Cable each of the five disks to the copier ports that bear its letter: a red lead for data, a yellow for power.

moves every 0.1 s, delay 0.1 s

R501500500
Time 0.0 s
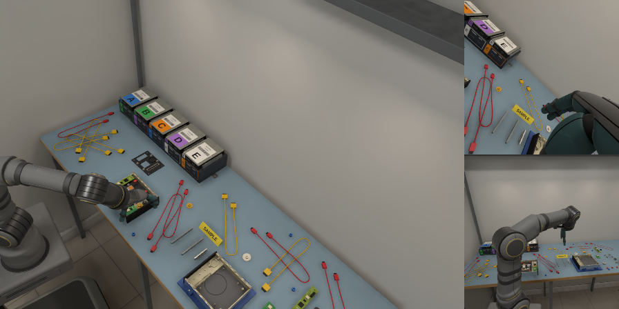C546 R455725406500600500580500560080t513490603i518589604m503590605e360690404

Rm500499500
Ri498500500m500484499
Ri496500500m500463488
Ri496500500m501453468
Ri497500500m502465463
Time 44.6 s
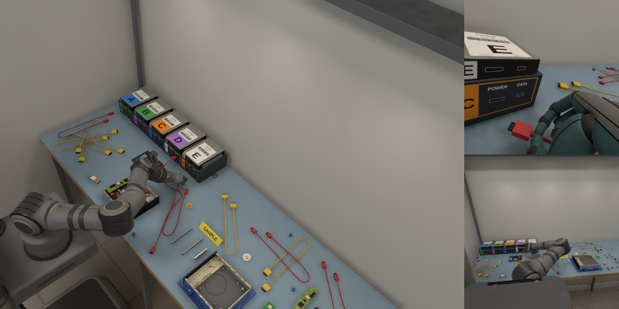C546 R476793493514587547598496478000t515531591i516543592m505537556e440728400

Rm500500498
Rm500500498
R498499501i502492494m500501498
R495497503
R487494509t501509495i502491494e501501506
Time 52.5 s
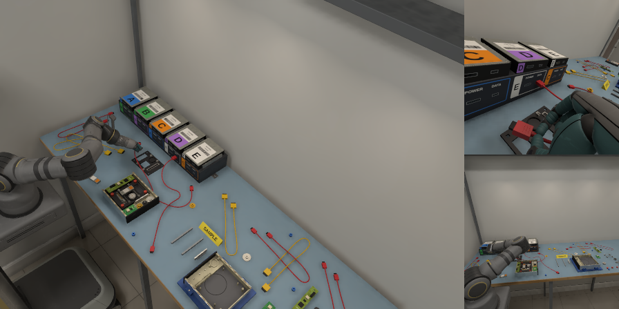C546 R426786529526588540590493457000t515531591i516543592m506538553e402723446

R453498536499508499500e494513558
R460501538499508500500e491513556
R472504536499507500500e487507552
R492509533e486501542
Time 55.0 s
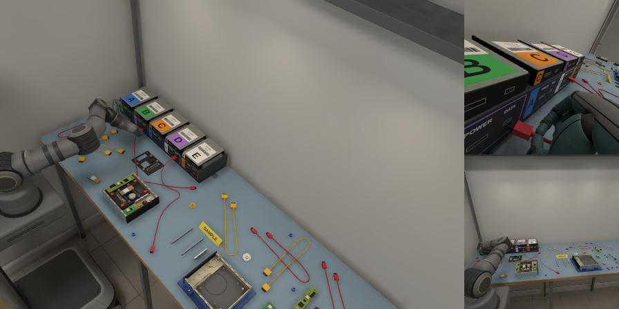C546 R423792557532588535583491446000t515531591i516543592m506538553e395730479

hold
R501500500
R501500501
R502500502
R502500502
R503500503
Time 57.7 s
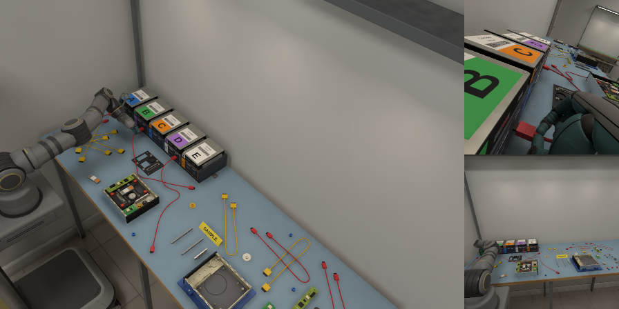C546 R422792560542589518556491417000t515531591i516543592m506538553e382738496

R505500503t501510495i502490493
R506499503t502513493i503487491
R508499504t502514492
R508500504
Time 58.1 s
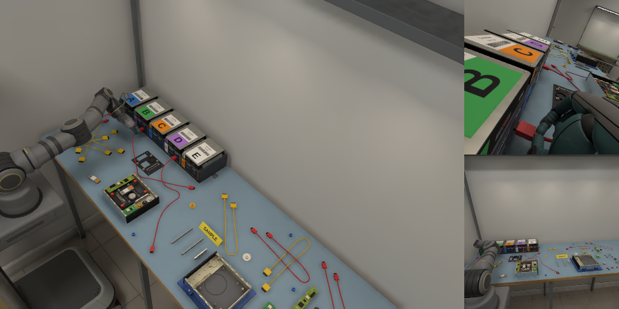C546 R422792561542589518556491417000t515532590i516543592m506538553e382738496

hold
hold
hold
hold
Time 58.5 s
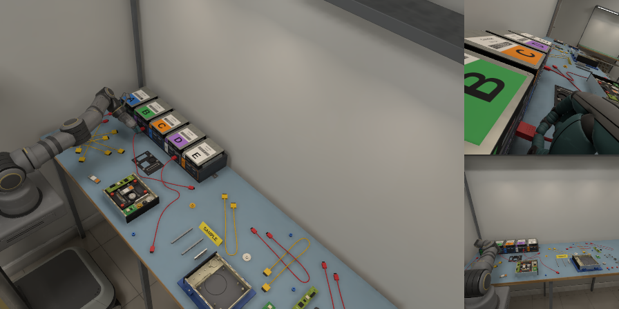C546 R423792561542589518556491417000t515532590i516543592m506538553e381738497

R505500503
R506500503
hold
R507500503
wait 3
R505500502
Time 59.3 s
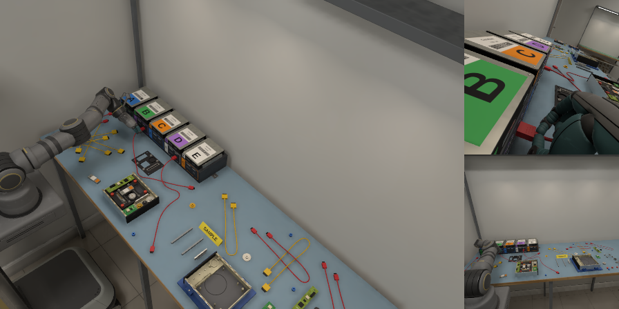C546 R423792561542589518556491418000t514532590i516543592m506538553e381738497

R504500501
R503500500t502509495i502491494m500500502
R502500499t501501498i500501498m500500504
R502500499t500495500i499508500m500498507
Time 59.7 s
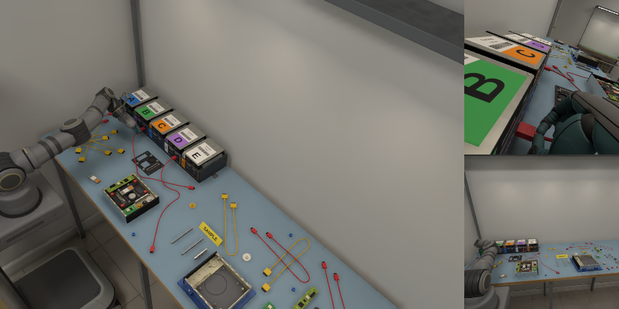C546 R423792561542589518556491418000t514532590i516543592m506538553e381738496

R502499499t500494500i499509500m500499507
R500495497t501493501i499508500
R497490495i499503500
R493479492t501496501m500500502
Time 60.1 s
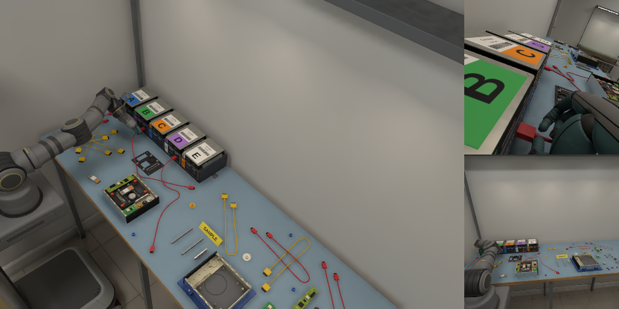C546 R423792561542589518556491417004t514528590i515552591m506536561e382738496

R489469488t501497501i500502501
R487462486t500499500e508466485
R487461485i500501500e504461486
R489467487e500464489
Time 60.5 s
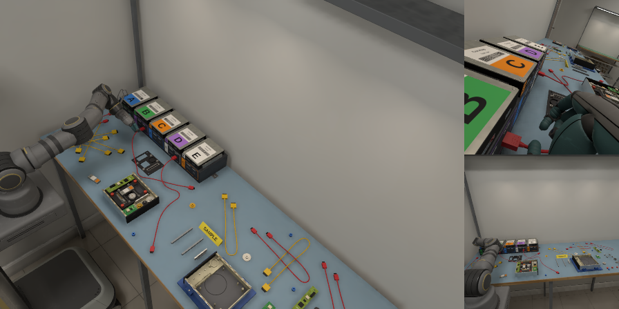C546 R421784558542589519556491418009t515524591i515554592m506536563e385732493

R491476490e498472492
R495486493
hold
hold
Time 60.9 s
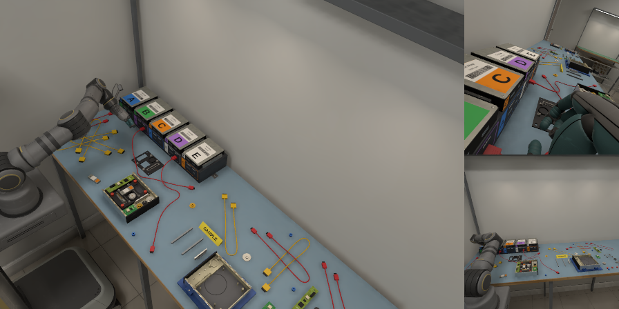C546 R417776555542589519556491418009t515524590i515554592m506536563e385722490

hold
hold
R498499499500497501500
R495498497500493503500e502487491
R489497493499485506500e506477481
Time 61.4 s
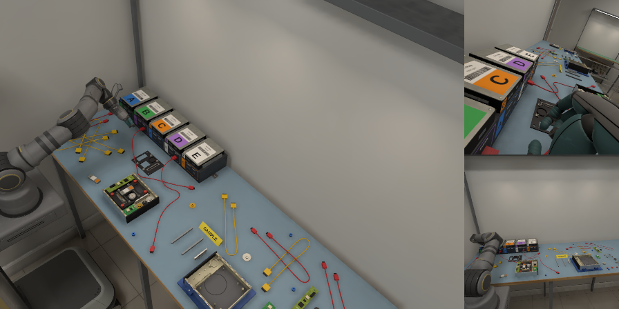C546 R417775555542589518556491418009t515524590i515554592m506536563e385722489

R483496489499478510500e509470471
R476495485497471513500e513470461
R471495483496465516500
R468495482494462517500
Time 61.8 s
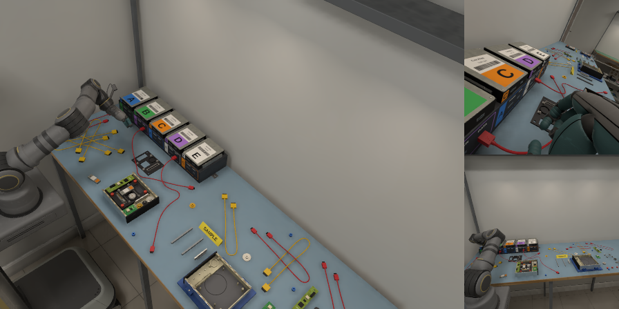C546 R413775553531592525571495430009t515524590i515554592m506536563e387714482

R467494482493460518500
R466494483491460517500
R466494484489460516500e510492464
R465494485488460515500e509498471
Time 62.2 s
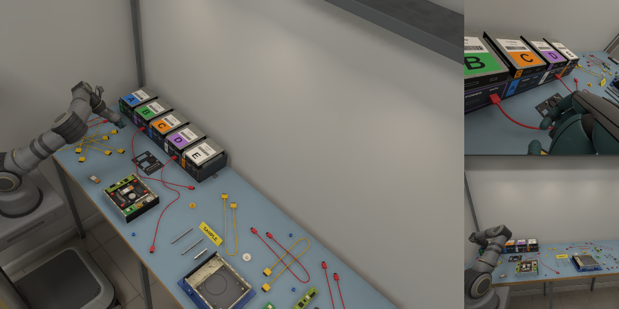C546 R402773548504597525593506463009t515524590i515554592m506536563e391708469

R466495485487462514500e509502477
R468495486487465512500
R472496488488469510500
R478497491490476507500
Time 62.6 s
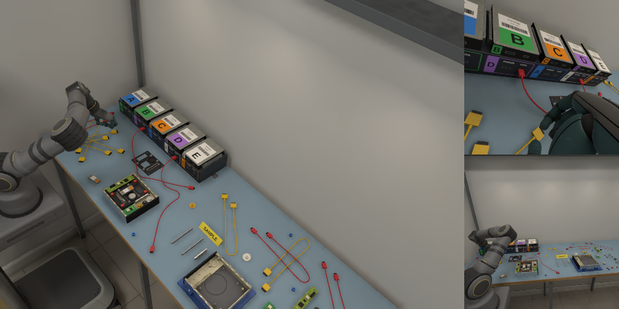C546 R391772543482598509598518500009t515524590i515554592m506536563e393707461

R484498493492482505500
R491498496
hold
hold
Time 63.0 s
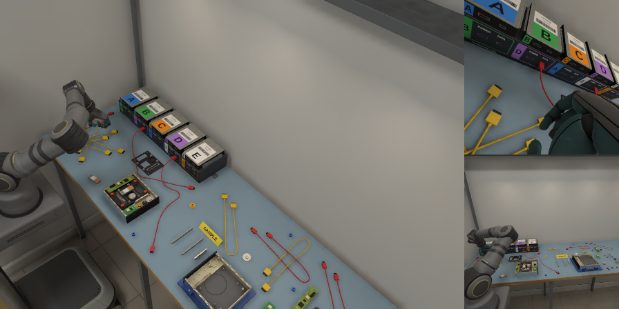C546 R385771540476597495595525520009t515524590i515554592m506536563e394707459

hold
hold
B500501500
B499510500
R500500500 B498524500
